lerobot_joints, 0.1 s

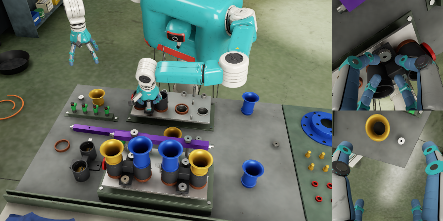R joints 97 67 -84 106 -75 84 -33, 450 -248 220, 1 0 -100, 2 -100 0, 126, tips 0 -73 123, 72 0 123, 0 72 123, -72 0 123. L joints 82 41 -76 90 -74 80 14, 438 92 123, -24 -20 -95, 66 -75 -1, 36, tips 0 25 123, 25 0 123, 0 -25 123, -25 0 123. Torso joints 432. Base. Camera 1107 670 916, -58 -43 -69, -59 80 0
{"right_j1.pos": 96.9, "right_j2.pos": 66.7, "right_j3.pos": -84.3, "right_j4.pos": 106.3, "right_j5.pos": -75.3, "right_j6.pos": 83.6, "right_j7.pos": -33.0, "right_grip.pos": 100, "right_thumb_x.pos": 0.0, "right_thumb_y.pos": -72.6, "right_thumb_z.pos": 123.2, "right_index_x.pos": 72.4, "right_index_y.pos": 0.0, "right_index_z.pos": 123.3, "right_middle_x.pos": 0.0, "right_middle_y.pos": 72.4, "right_middle_z.pos": 123.3, "right_ring_x.pos": -72.4, "right_ring_y.pos": 0.0, "right_ring_z.pos": 123.3, "left_j1.pos": 82.0, "left_j2.pos": 41.1, "left_j3.pos": -75.9, "left_j4.pos": 90.1, "left_j5.pos": -73.8, "left_j6.pos": 79.9, "left_j7.pos": 14.3, "left_grip.pos": 28, "left_thumb_x.pos": 0.0, "left_thumb_y.pos": 24.6, "left_thumb_z.pos": 123.0, "left_index_x.pos": 24.6, "left_index_y.pos": 0.0, "left_index_z.pos": 123.2, "left_middle_x.pos": 0.0, "left_middle_y.pos": -24.7, "left_middle_z.pos": 123.3, "left_ring_x.pos": -24.8, "left_ring_y.pos": 0.0, "left_ring_z.pos": 123.1, "t1.pos": 432.4, "forward.pos": 0.0, "left.pos": 0.0, "turn_left.pos": 0.0}

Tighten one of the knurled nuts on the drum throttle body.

{"right_j1.pos": 96.9, "right_j2.pos": 66.7, "right_j3.pos": -84.3, "right_j4.pos": 106.3, "right_j5.pos": -75.3, "right_j6.pos": 83.6, "right_j7.pos": -33.0, "right_grip.pos": 100, "right_thumb_x.pos": 0.0, "right_thumb_y.pos": -72.5, "right_thumb_z.pos": 123.2, "right_index_x.pos": 72.3, "right_index_y.pos": 0.0, "right_index_z.pos": 123.3, "right_middle_x.pos": 0.0, "right_middle_y.pos": 72.3, "right_middle_z.pos": 123.3, "right_ring_x.pos": -72.3, "right_ring_y.pos": 0.0, "right_ring_z.pos": 123.3, "left_j1.pos": 81.2, "left_j2.pos": 40.6, "left_j3.pos": -76.5, "left_j4.pos": 89.9, "left_j5.pos": -74.7, "left_j6.pos": 79.0, "left_j7.pos": 14.1, "left_grip.pos": 28, "left_thumb_x.pos": 0.0, "left_thumb_y.pos": 24.4, "left_thumb_z.pos": 123.3, "left_index_x.pos": 24.3, "left_index_y.pos": 0.0, "left_index_z.pos": 123.3, "left_middle_x.pos": 0.0, "left_middle_y.pos": -25.0, "left_middle_z.pos": 123.5, "left_ring_x.pos": -24.9, "left_ring_y.pos": 0.0, "left_ring_z.pos": 123.5, "t1.pos": 432.4, "forward.pos": -0.3, "left.pos": 0.0, "turn_left.pos": 0.0}
